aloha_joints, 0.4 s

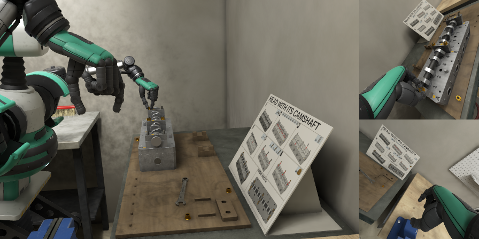R joints 108 86 -42 120 -81 108 -146, 347 -346 1216, 0 0 -100, 100 1 0, 30, tips 15 16 125, 15 78 126, 6 44 74, -10 40 66, -22 39 59. L joints 76 105 -62 85 128 -72 -57, 402 563 1011, 5 -4 -100, -82 57 -6, 2, tips 16 -34 124, 16 -57 125, 7 -45 63, -10 -42 56, -22 -42 51. Torso joints 217. Base. Camera 461 -944 1341, 5 97 -26, 100 -6 -5
[1.320, 1.826, -1.086, 1.476, 2.239, -1.254, -0.989, 0.02, 0.016, -0.034, 0.124, 0.016, -0.057, 0.125, 0.007, -0.045, 0.063, -0.010, -0.042, 0.056, -0.022, -0.042, 0.051, 1.886, 1.509, -0.734, 2.090, -1.415, 1.886, -2.555, 0.32, 0.015, 0.016, 0.125, 0.015, 0.078, 0.126, 0.006, 0.044, 0.074, -0.010, 0.040, 0.066, -0.022, 0.039, 0.059, 0.217, 0.000, 0.000, 0.000]

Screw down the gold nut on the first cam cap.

[1.379, 1.481, -0.949, 1.054, 2.133, -1.857, -1.562, 0.00, 0.016, -0.045, 0.121, 0.018, -0.046, 0.121, 0.007, -0.045, 0.063, -0.010, -0.042, 0.056, -0.022, -0.042, 0.051, 1.887, 1.513, -0.733, 2.092, -1.412, 1.886, -2.556, 0.32, 0.015, 0.016, 0.125, 0.015, 0.078, 0.126, 0.006, 0.044, 0.074, -0.010, 0.040, 0.066, -0.021, 0.039, 0.060, 0.217, 0.000, 0.000, 0.001]
